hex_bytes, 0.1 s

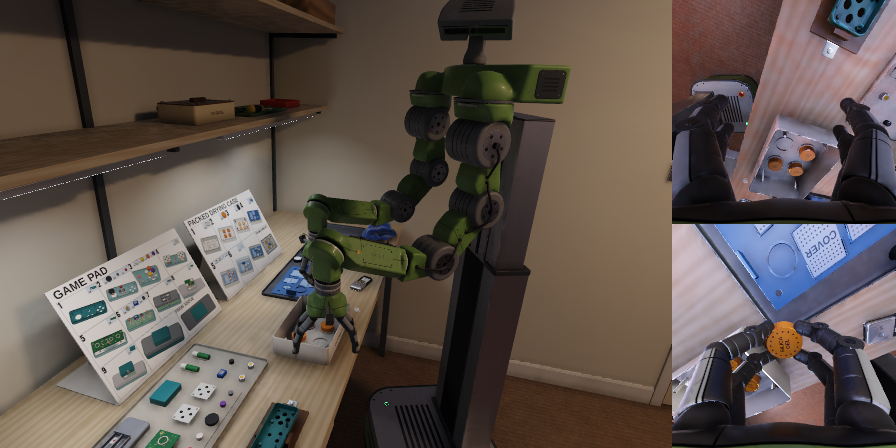R -42 646 1176, 0 100 2, 73 -1 68, 20, tips 19 -18 145, 18 18 145, -18 17 145, -18 -17 145. L -5 615 802, -1 100 0, -100 -1 -7, 125, tips 18 71 147, 18 -70 147, -18 -70 147, -18 71 147. Base. Camera 730, 1 35 94, 100 -3 0

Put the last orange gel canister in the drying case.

6F47197E780D7FB7A2F5D800800800800800800800800800800800800804800802800800800015800800800800800800800800800800800800800800800
